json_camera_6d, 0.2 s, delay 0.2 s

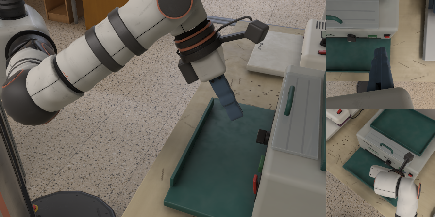R 117 3 565, 49 81 33, -11 43 -89, 0. Camera 569, 0 -81 -58
{"arm": {"position": [0.117, 0.003, 0.565], "rotation": [0.865, -0.402, -0.300, -0.108, 0.434, -0.894], "gripper": 0.000}}

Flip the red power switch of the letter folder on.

{"arm": {"position": [0.116, 0.037, 0.589], "rotation": [0.866, -0.401, -0.299, -0.108, 0.434, -0.894], "gripper": 0.000}}
